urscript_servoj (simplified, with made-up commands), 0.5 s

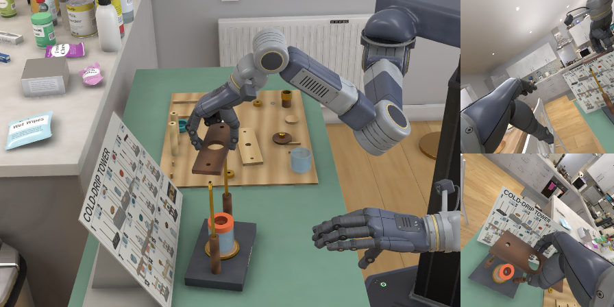R joints -15 88 49 71 -84 -93 15, 557 -413 312, -1 0 -100, 34 -94 0, 54, tips 15 12 124, 24 81 126, 6 81 126, -10 43 57, -22 42 51. L joints 6 73 -39 43 102 -48 -51, 712 -66 289, 26 -68 -69, -43 56 -71, 96, tips 15 12 123, 21 -106 124, 4 -106 125, -13 -107 122, -28 -104 102. Torso joints 517. Base. Camera 1501 203 1013, -72 -44 -54, -50 86 -3
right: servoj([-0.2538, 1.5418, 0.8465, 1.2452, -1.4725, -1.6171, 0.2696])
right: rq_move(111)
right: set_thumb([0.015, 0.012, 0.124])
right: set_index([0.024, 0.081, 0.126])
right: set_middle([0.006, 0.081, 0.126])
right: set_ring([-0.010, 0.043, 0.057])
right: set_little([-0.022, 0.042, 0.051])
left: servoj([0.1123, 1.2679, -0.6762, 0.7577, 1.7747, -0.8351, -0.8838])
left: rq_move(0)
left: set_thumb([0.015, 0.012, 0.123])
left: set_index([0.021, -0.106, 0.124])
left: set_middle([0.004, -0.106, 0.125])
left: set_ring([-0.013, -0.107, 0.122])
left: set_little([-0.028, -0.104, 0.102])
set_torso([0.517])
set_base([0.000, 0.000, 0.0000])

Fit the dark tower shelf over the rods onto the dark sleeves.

right: servoj([-0.2726, 1.4987, 0.8565, 1.2579, -1.4516, -1.6004, 0.2970])
right: rq_move(151)
right: set_thumb([0.016, 0.020, 0.124])
right: set_index([0.024, 0.077, 0.125])
right: set_middle([0.006, 0.076, 0.124])
right: set_little([-0.022, 0.042, 0.052])
set_base([0.000, 0.000, 0.0003])
